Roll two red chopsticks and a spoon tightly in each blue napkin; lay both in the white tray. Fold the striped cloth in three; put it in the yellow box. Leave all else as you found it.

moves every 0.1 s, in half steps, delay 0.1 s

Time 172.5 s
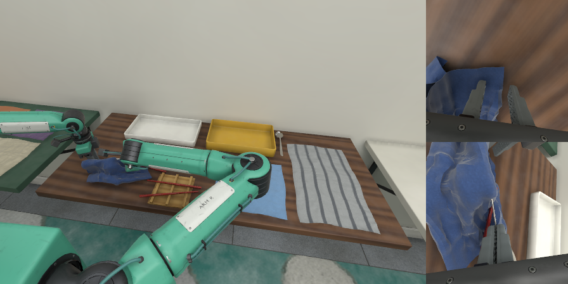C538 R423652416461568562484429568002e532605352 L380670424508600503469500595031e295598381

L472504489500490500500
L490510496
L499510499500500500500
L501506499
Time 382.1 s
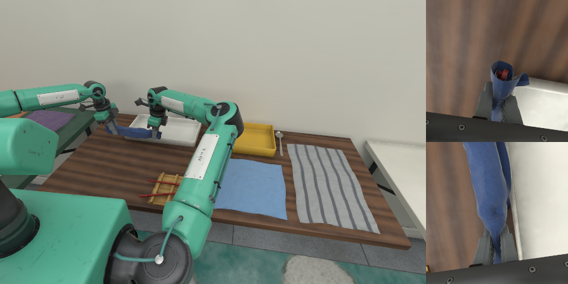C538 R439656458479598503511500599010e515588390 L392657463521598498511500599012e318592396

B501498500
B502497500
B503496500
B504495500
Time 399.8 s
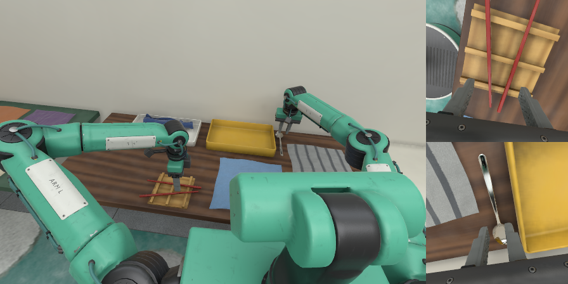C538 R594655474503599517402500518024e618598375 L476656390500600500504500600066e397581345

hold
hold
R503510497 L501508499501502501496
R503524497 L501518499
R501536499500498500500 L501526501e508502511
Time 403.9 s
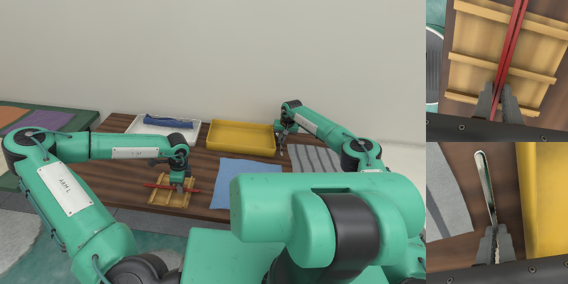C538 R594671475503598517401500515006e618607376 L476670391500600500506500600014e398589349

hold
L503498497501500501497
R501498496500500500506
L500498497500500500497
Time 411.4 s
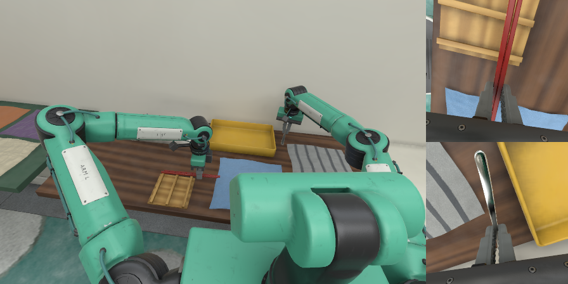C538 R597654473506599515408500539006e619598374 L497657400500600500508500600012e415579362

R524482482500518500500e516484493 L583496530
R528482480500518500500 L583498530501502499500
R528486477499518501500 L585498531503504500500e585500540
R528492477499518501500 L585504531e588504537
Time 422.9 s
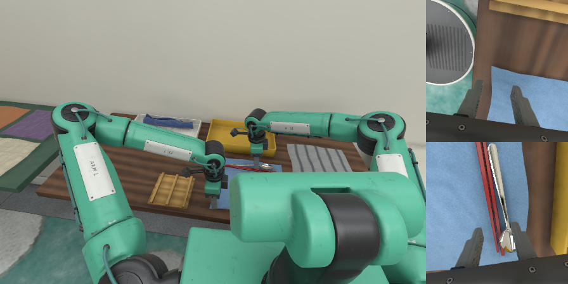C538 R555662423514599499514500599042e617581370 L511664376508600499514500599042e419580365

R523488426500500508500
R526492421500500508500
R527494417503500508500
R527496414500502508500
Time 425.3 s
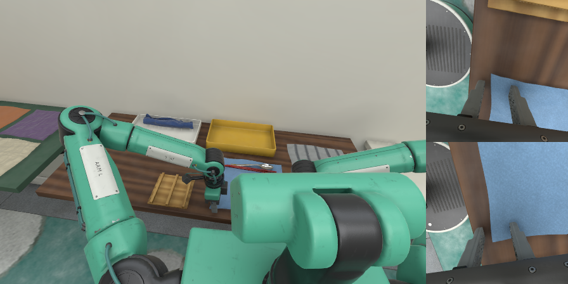C538 R570671366492600501514500599038e657577348 L511672375508600499514500599036e420584367

R500506497 L499506499
hold
hold
hold
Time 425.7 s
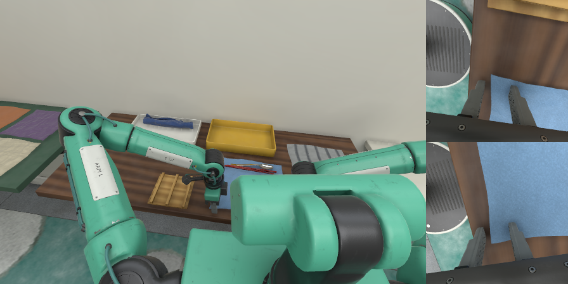C538 R570672366491600503514499599035e657577349 L511672375508600499514499599036e420584368

hold
R500504500497500500496 L500506500499500499495
R501504501497500500491 L500506503499500499490
R501504504 L500506503
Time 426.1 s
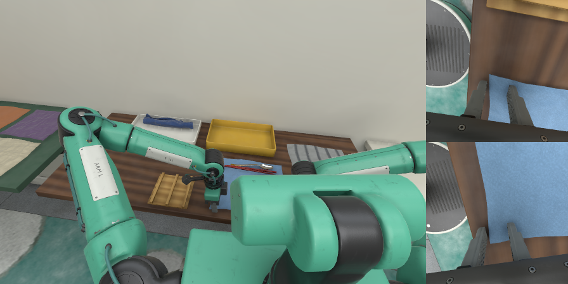C538 R570672367491600502514499599026e657577349 L511672376509600500515499599026e420584367

R501504504499500499495 L500506503499500501495e507498504
R501504504 L500506506
R501504504499500501495 L500506506497500500496
R503504506 L500506506
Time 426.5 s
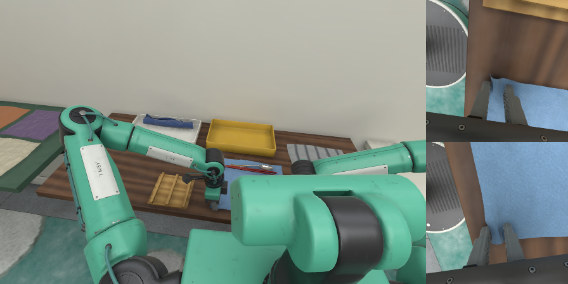C538 R570672367492600502514499599016e657577349 L511672377508600500515499599016e421584368

R503504506500502500496 L501506504500498500495
R501504504 L501506504
R501504504500500500497 L501506504500500500497
R501504507 L501506507
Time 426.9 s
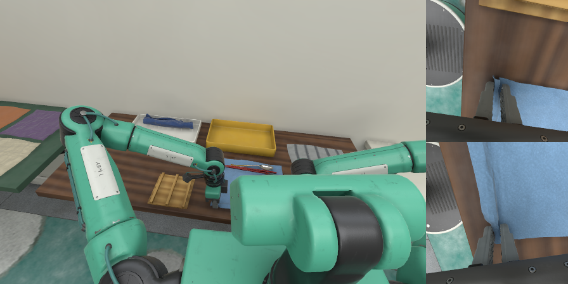C538 R570672369491600502515499599008e657578349 L511672378508600500514499599007e421584368

R501504504500500500495 L500506506
R501504504
L500506503
hold
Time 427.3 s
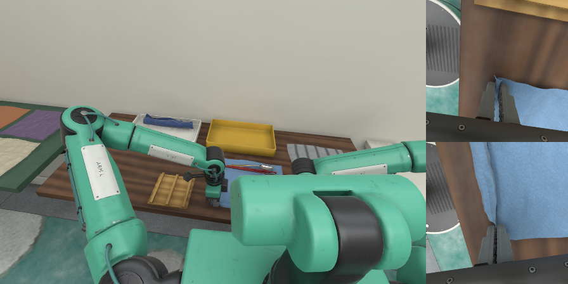C538 R571672370491600502514499599002e657578349 L511672379508600500514499599007e421584368

hold
hold
R500498492 L497500492
R497492483 L496494482
R496486476 L497486475
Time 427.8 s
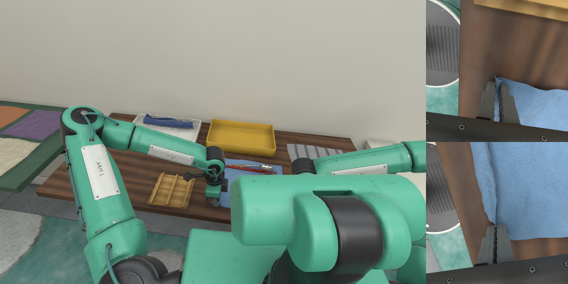C538 R571672369491600502514499599002e657578349 L511672379508600499514499599007e421584368

R497484472 L497482472
R497486469 L494486469
R496490467e497488497 L494490469
R496492467e496488499 L494492466
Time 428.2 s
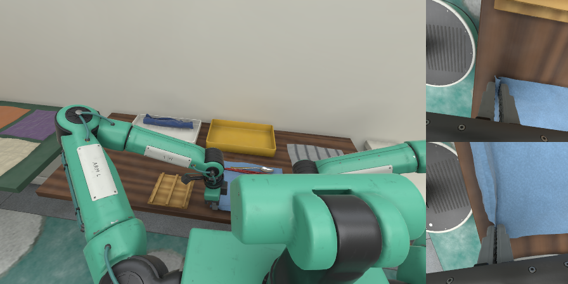C538 R570669364491600502515499599002e658576347 L510669373509600500514499599007e419582366

R496492465e497490497 L494492466
R494494463 L493494465
R494494463 L494494463499500501500
R496494465 L494494463e499490496
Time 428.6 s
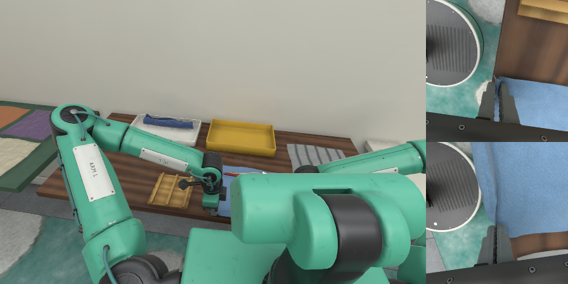C538 R569668356491600502514499599002e657573347 L509668366509600499514499599007e418581365

R496496465 L493496465e497490494
R496496465 L494496466
R496496467 L496496467
R496498473 L496498470
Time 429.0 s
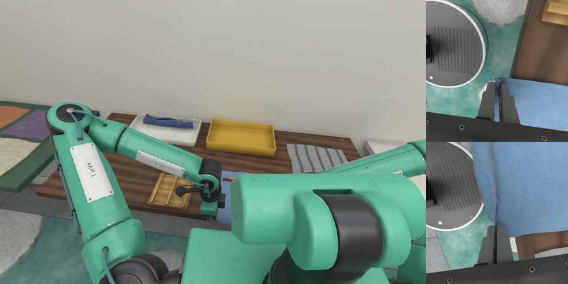C538 R568667349491600502514499599002e656572346 L508667358508600499514500599007e417579363

R497500475 L496500476
R499500484 L497500483
L499498493
hold
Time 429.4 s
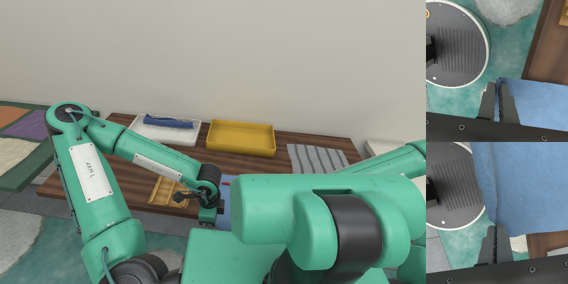C538 R567667344491600502514499599002e655571347 L508667353508600499514500599007e417579363

hold
R500498497
hold
R500500497499500499500
R500500497
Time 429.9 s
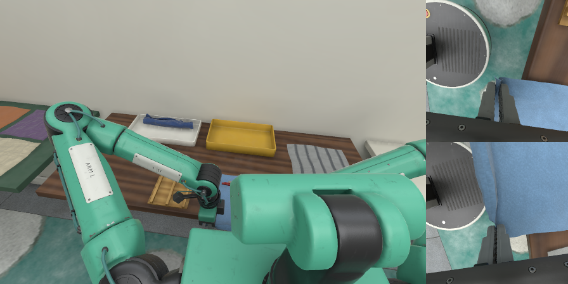C538 R567666344491600502514500599002e655571347 L507667353508600499514500599007e417579363

hold
hold
R503484508e509490489 L503484511
R504468521501500501500 L504468524
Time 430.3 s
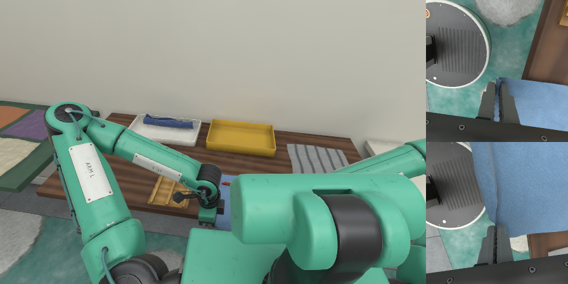C538 R567666344492600501514500599002e654571347 L508667353508600499514500599007e417579363

R506462528 L506460531
R506462534 L506460534e496486490
R506464540 L506462540e497486492
R507468544 L507466544e500492497
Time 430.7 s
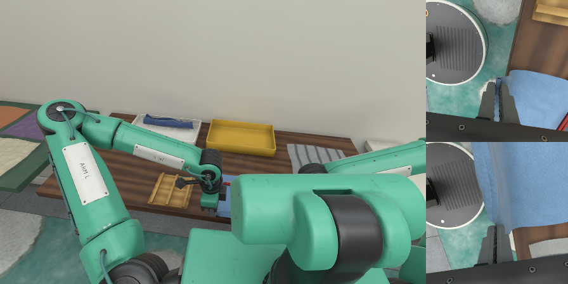C538 R568658351491600501515500599002e658569343 L509658361508600499514500599007e416576361

R507470547 L508470548e501496501
R507472552 L508472554e506496503
R508474557 L510474558e507498507
R510476561 L510474561e513500510
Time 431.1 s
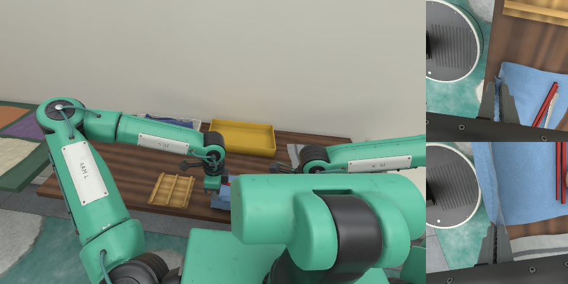C538 R569652363491600501514500599002e660569340 L510652373508600498514500599007e416574360

R510478566 L511478565e516500513
R510480569 L511482568e518502516
R508486568 L511486568e520504517
R510494566 L511492568e523508520
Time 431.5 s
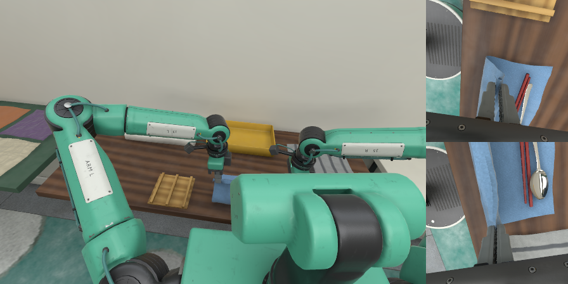C538 R572647378491600501515500599002e660570341 L513647388508600498514501599007e420574363

R511502568500500500500 L511500568500500500500e525512523
R510508569497500500500 L511508568e528514526
R508514568 L510516566499500499500e528518526
R510518566499500499500 L510518566497500500500
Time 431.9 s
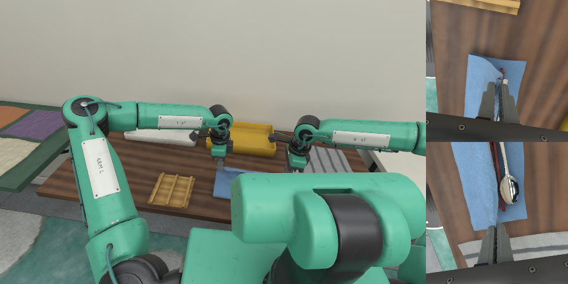C538 R574648394491600499515502599002e657573346 L515648403508600497514501599007e426576368

R510520564499500501500 L510520564
R508522562499500501500 L511520562500500500500
R510524558 L508522559500500500500
R507524555e477518525 L508524557
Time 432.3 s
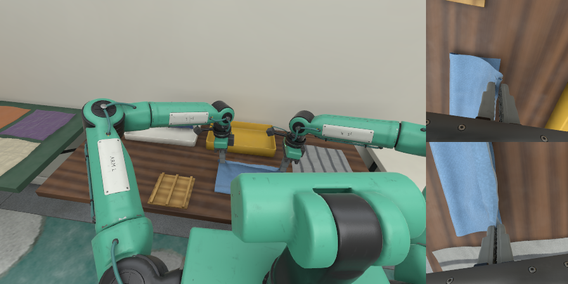C538 R576653408491600498514504599002e653578352 L517653418508600495514504599007e433581373

R506524551 L508526551
R508526548 L508526548
R507528544 L507528544
R506528542 L506528542
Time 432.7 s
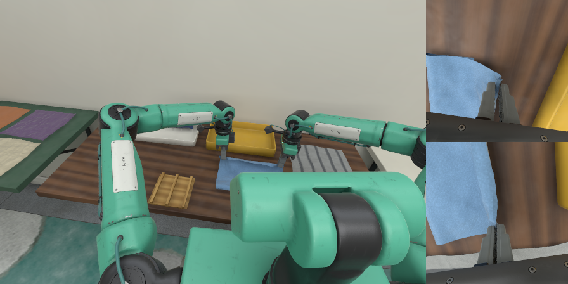C538 R578660420491600498514504599002e649583357 L519660430508600495514504599007e439587378

R504528538 L506528537e530524516
R503524531 L506524531e531518514
R503514517 L503514517
hold
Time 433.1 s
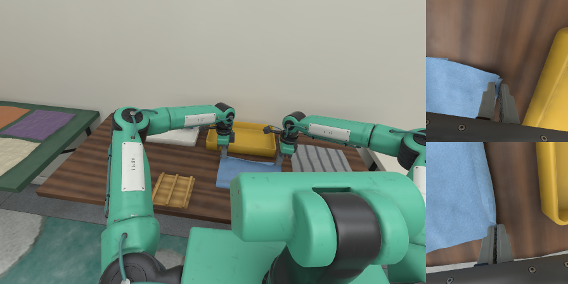C538 R579666428491600498514504599002e645588362 L520666438508600495514504599007e445591381

hold
hold
hold
hold
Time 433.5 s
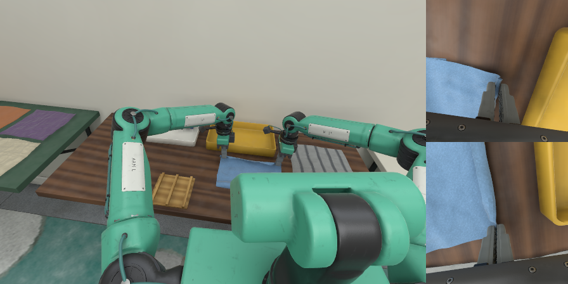C538 R579666428491600498514503599002e645588362 L520666438508600495514503599007e446591381

R499498499
R499498499
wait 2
R500502506 L501502507501500499500
R501506513503500500500 L503504514
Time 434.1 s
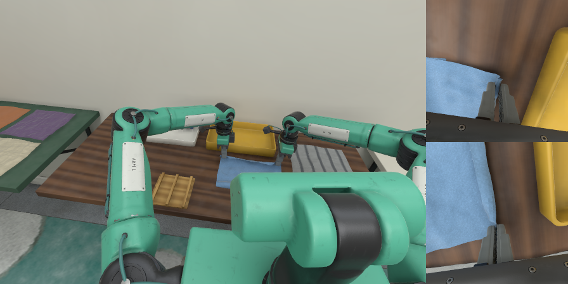C538 R579666428491600498514503599002e645588362 L520666438508600495514503599007e446591381

R501508516 L501508516503500500500
R500510514504500499500 L501512513
R499512510504500499500 L501514510504500499500
R501512507503500500520 L501514507504500499517
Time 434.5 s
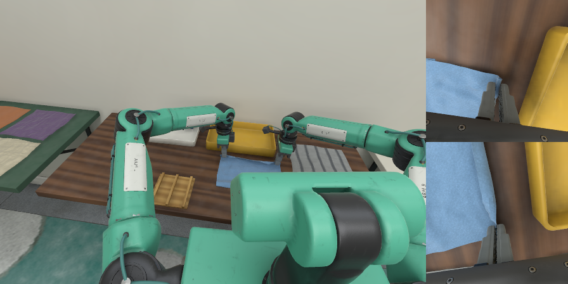C538 R579668432491600500514501599002e643590363 L520668441508600497514502599007e447593382

R500506503 L499508504
hold
hold
hold
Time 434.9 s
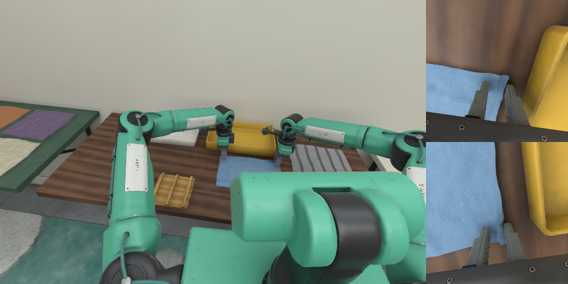C538 R579670433491600501514500599022e643591364 L520670443509600498514500599024e448595383

hold
R501476499 L500476497
R500458497501498499510 L500456497500502500508
R500456492501484499500e497478494 L499456490501516501500
R500468486501470499500 L497468483501530501500
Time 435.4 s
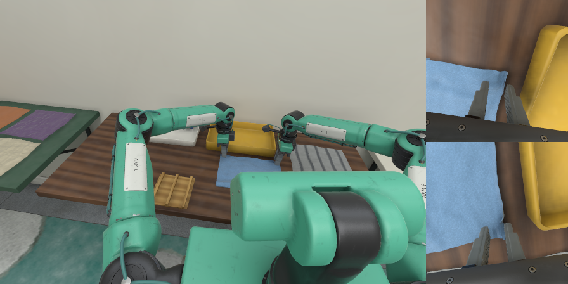C538 R579666433491600501514500599030e643589363 L520666443509600498515500599032e447592382

R499478479501464499500 L496478479501536501500
R497480475501464499500 L496482476503538500500
R500482472501464499500 L494482472501538501500
R499486467501462499500 L492486469501536501500
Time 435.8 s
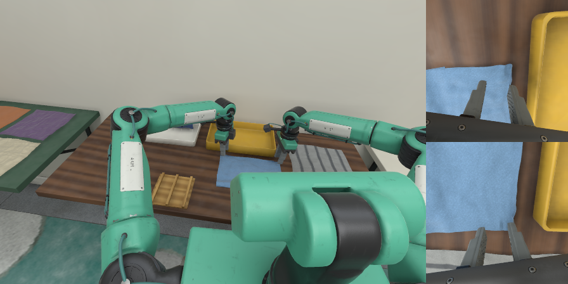C538 R579660429492600500488499599032e645586361 L520660439507600498540499592032e445590381

R499492467501462499500 L493490467501536501500e489492494
R499494467500464497500 L493492467501536501500
R499494467500464497500 L494494469501536501500
R497494469501464499500 L493496467501536501500
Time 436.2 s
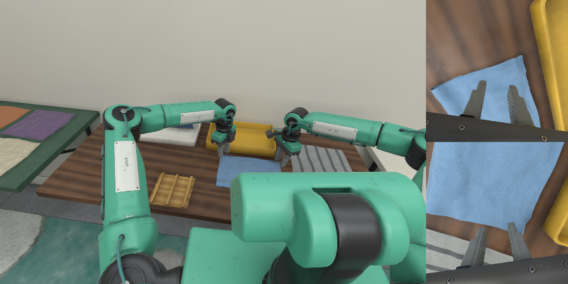C538 R579658422494600499461498592032e648585359 L518658432506600497564498577032e441588379

R500496469501464499500 L493496467501538501500
R499498467501464499500e508500494 L493496467501538501500
R499500467501464499500e506496494 L493498467501536501500
R499500467500462497500 L493500467501536501500
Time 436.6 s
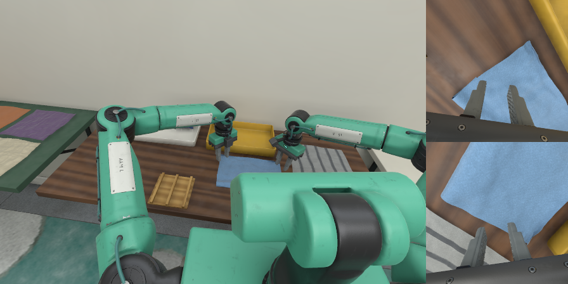C538 R579658416495600499437498577032e651585357 L517658425504600498583498556032e437588378

R500502469500462497500 L494502469501536501500
R500504469501464499500 L494504469501536501500
R499504467501464499500 L494506469501536501500e490500496
R497506469501464499500 L494506469501536501500
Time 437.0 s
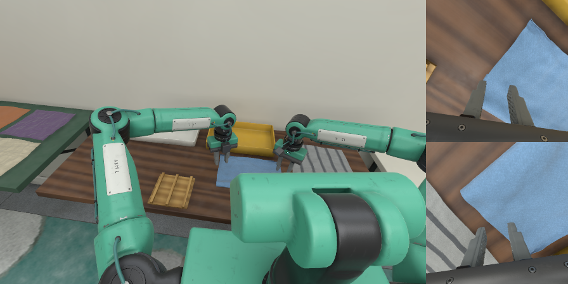C538 R579658409497600499417498556032e654585355 L516658419502600498595499530032e433589376

R499508470501464499500 L493508470501536501500
R500510472500464497500 L493512470501536501500
R499514473500464497500 L496514473501538501500
R499516476501466499500 L497516477501534501500
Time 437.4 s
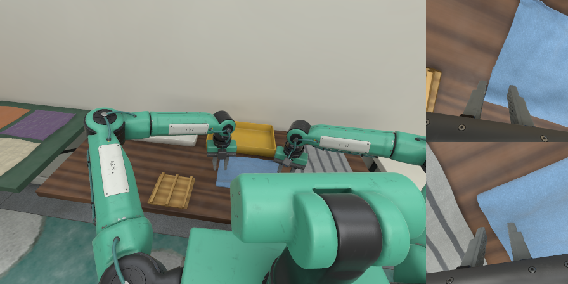C538 R578661403499600500405499530032e656587354 L514661412500600499600500502032e431589375

R500510486500480500500e499502501 L497510486501520501500
R500502494500494500500e499500501
Re497502503
hold
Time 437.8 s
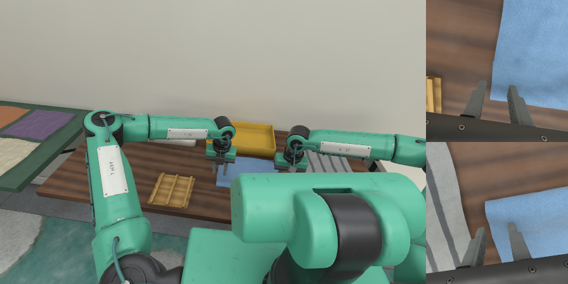C538 R578663400500600500401500514032e657587354 L514663409499600500599501485032e429591375

R501502499500500500508 L501500499500500497504
R501514499501498504500 L503516500500498494500
R504526499501498510500 L503532500499496493500
R504530499 L503534500499498493500e497518503
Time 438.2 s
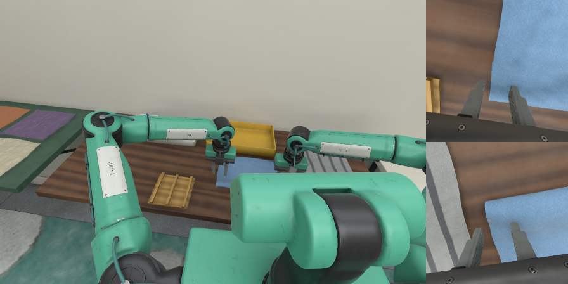C538 R578664400499600501401499514040e657589353 L514665410501600500599499486036e429592375

R501526499 L500526500
R499520499 L499520499
R499516499 L499516499
R500510497 L500510497
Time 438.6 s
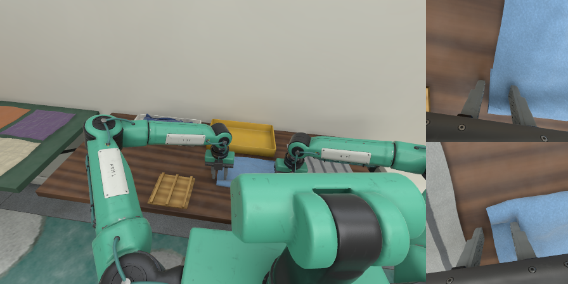C538 R579671400496600501401496513040e659593353 L514671410504600499599496487036e428595376

R501506499 L500506497
R501504499
hold
hold
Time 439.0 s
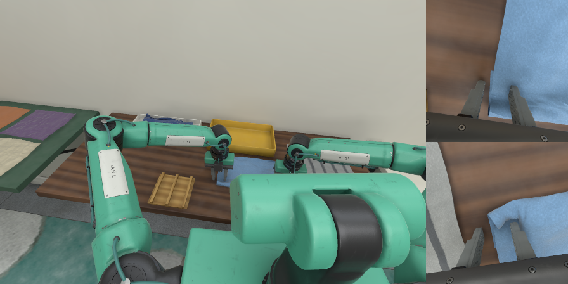C538 R579672400496600501401496513040e659593354 L514672410504600500599496487036e428596376

hold
R500506500500500500496 L500504497
R499506499
R497506500500500500492 L500506497500500500496
R494506500 L503506497
R493506499499498501488 L506506497500500500495
R493506499 L506506497
